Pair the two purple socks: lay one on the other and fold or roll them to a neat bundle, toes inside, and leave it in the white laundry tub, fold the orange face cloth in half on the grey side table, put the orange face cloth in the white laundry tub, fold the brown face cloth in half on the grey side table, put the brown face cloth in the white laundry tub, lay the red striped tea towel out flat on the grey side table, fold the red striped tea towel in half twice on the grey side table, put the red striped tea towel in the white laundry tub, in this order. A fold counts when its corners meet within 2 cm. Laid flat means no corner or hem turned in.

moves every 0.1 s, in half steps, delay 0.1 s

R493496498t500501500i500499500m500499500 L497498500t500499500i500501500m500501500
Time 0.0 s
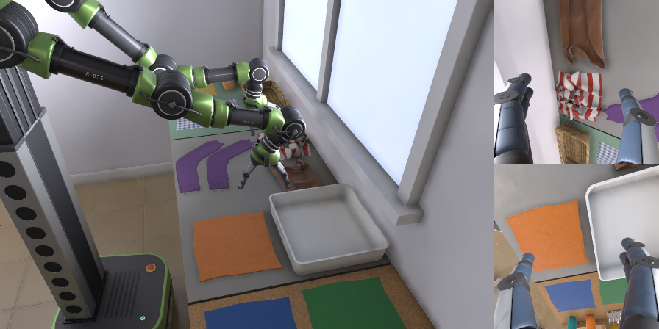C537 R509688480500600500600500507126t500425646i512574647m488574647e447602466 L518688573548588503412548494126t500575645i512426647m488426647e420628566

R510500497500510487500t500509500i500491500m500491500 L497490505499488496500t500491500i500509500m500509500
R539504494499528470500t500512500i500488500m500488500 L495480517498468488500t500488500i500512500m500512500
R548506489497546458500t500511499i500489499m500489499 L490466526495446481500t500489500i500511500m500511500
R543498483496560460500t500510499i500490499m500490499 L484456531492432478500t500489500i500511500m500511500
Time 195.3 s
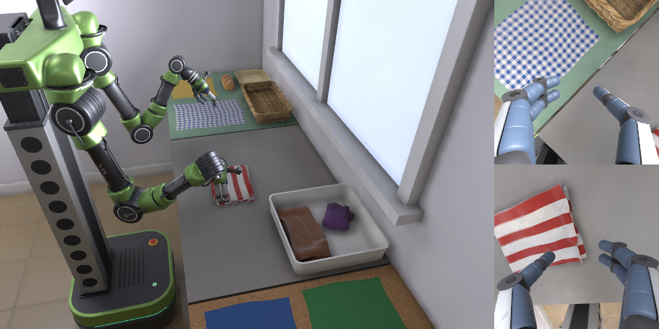C537 R477721511517597518498519402065t500458645i512540646m488541646e396718490 L453699643528589536578500438050t500534645i512467647m488467647e375716612

hold
hold
R499498498
hold
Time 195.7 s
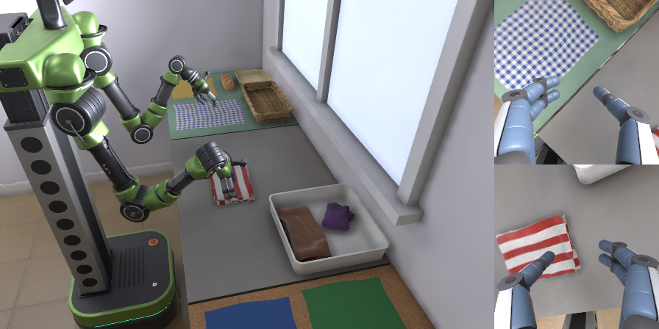C537 R483715508526596512498513401065t500458645i512541646m488541646e400717490 L453699643528589536578500438050t500534645i512467647m488467647e375716612

hold
R475518507507498512500t500505500i500495500m500495500
R452538513513496523500
R433556519518494532500t500505500i500495500m500495500
R428560520519494533500t500504500i500496500m500495500
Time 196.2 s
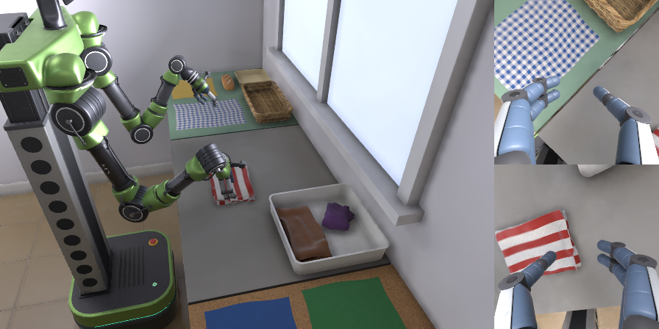C537 R480717509521596515498516401059t500462645i512537647m488538646e398717490 L453699643528589536578500438050t500534645i512467647m488467647e375716612

R435560519517494530500t500504500m500497500
R450558518515496524500t500502500i500498500m500498500
R469556515t500504500i500497500m500497500
R483554514t500500501i500499500m500499500
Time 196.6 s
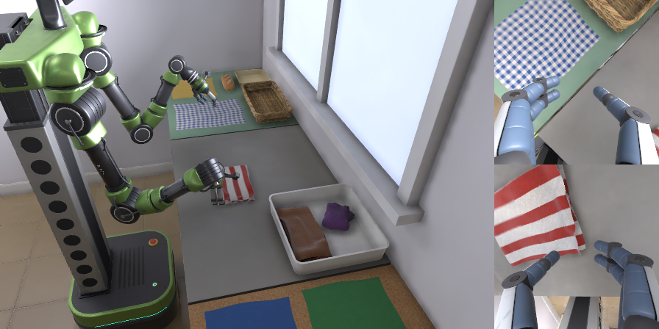C537 R469727512504597525498525403051t500466645i512534647m488534646e391719490 L452698643528589536578500438050t500534645i512467647m488467647e375716612

R491540515t500499500
R493526516
R492510522
R493504526
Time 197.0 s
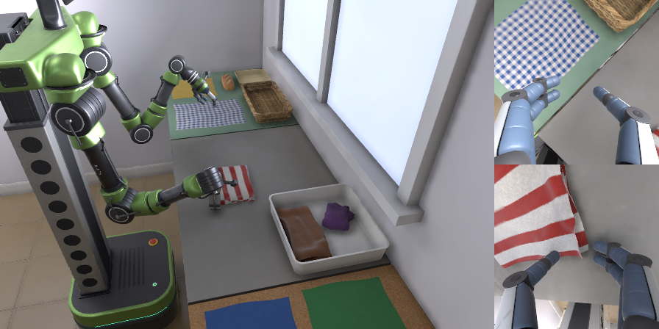C537 R467735515501596527497527404050t500466646i512533647m488533647e387720491 L453698643528589536578500438050t500534645i512467647m488467647e375716612

R491502530
R493502529
R493500523
R494500515
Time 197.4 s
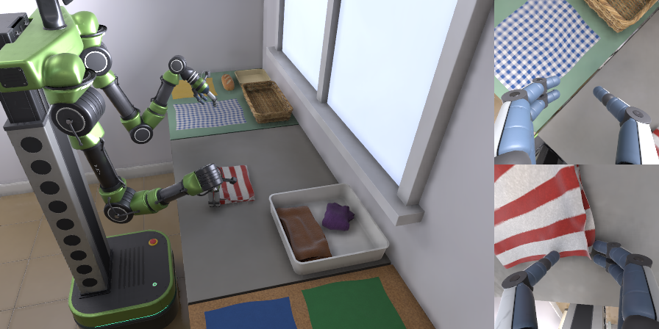C537 R466735520501596527497527404050t500466645i512533646m488533646e385720492 L452698643528589536578500438050t500534645i512467647m488467647e375716612

R496496508i500501500
R498490501
R499476496
R501464489t500496500i500505500m500505500
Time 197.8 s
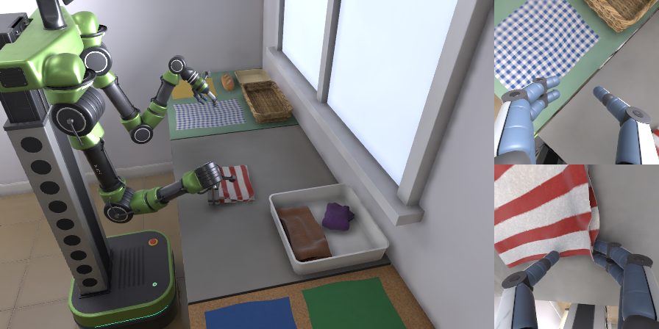C537 R465735522501596527497527404050t500466645i512533646m488533646e385720492 L453699643528589536578500438050t500534645i512467647m488467647e375716612

R510452477499500498500t500492500i500508500m500508500
R521444465497500493500
R549434453489504480500
R572428446482506468500
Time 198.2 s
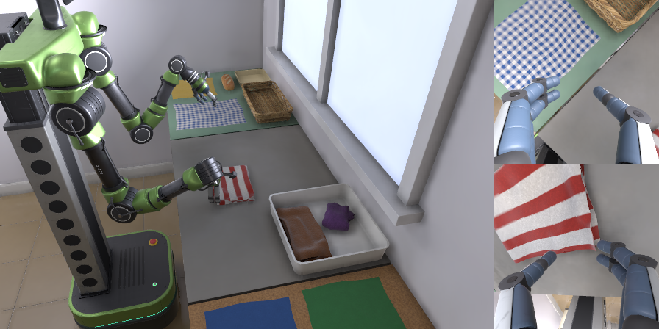C537 R467728518502596527498527404063t500459645i512539646m488539646e389719491 L452698644528589536578500438050t500534645i512467647m488467647e375716612

R582430449477508462500
R576442457479508465500
R550462472485506476500
R524480485
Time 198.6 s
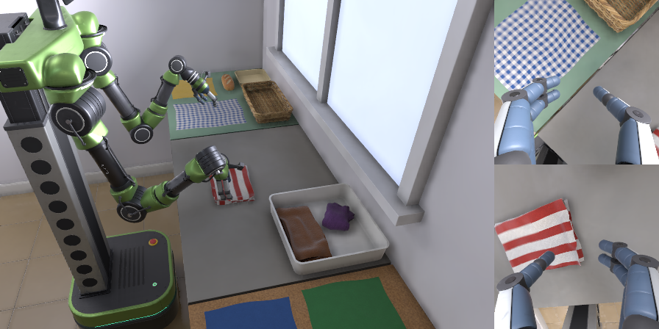C537 R480717510521596516498517401066t500458645i512541646m488540646e398717490 L453699643528589536578500438050t500534645i512467647m488467647e375716612

hold
hold
hold
hold
B500493500
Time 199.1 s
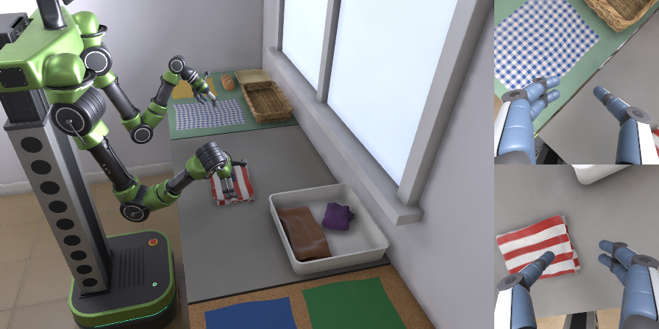C537 R483715508526596512497513401066t500458645i512541646m488540646e400717490 L452698643528589536578500438050t500534645i512467647m488467647e375716612

B500481500
B500466500
B500454500
B499444500
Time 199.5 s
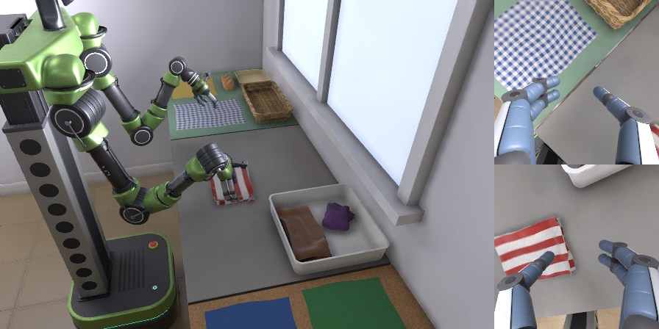C537 R484714503527596512497513401066t500458645i512541646m488540646e402717483 L454699638528589535578500438050t500534645i512467647m488467647e376716605

B499438501
B499435501
B500436500
B500440500
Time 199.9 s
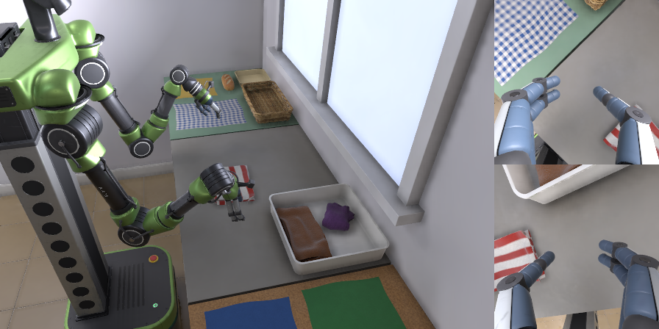C537 R489715477526596512497514401066t500458645i512541646m488540646e407717459 L459698613528589536579500438050t500534645i512467647m488467647e381716581

B500447500
B499456500
B499469500
B500483500
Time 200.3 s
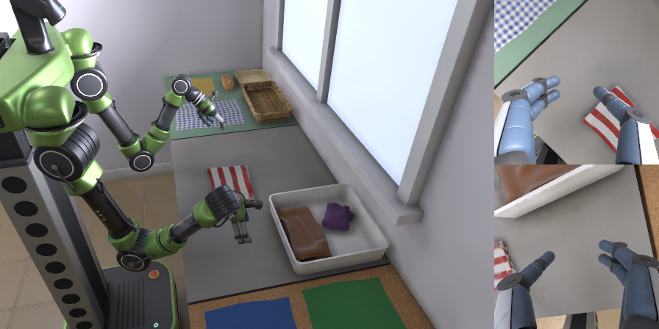C537 R495715455526596513497514401066t500458645i512541646m488540646e411717437 L464698590528589536579500438050t500534645i512467647m488467647e386716559

hold
hold
hold
hold
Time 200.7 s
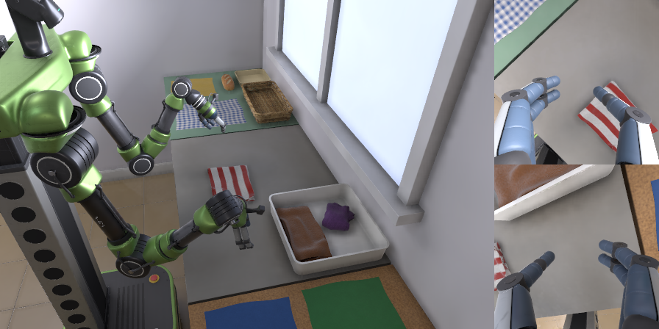C537 R495715451526596512497513401066t500458645i512541646m488540646e412717433 L465699587528589536579500438050t500534645i512467647m488467647e387716555

hold
hold
hold
hold
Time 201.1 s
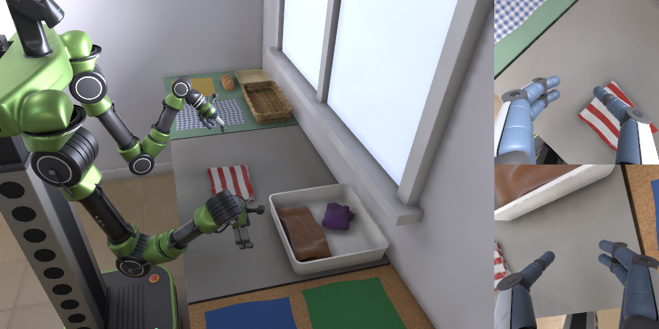C537 R495715451526596512497514401066t500458645i512541646m488540646e412717433 L465698586528589536579500438050t500534645i512467647m488467647e387716555

R489498550500496503500 L502512490498510501500
R481498600499492508500 L506524479495522504500
R471498642500488513500 L510536474495530507500
R470498653500486513500 L511540473493532508500
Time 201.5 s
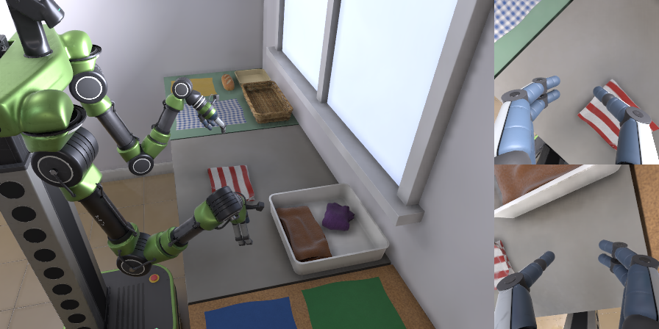C537 R494715457525596513499513401066t500458645i512541646m488540646e412717435 L465700585529590534576500435050t500534645i512467647m488467647e386717555

R469500656500486513500 L511540473494532505500
R469500656500488513500 L512540470494534505500
R469502652500488513500 L512540467492534506500
R469508646501486514500 L515544465489532509500
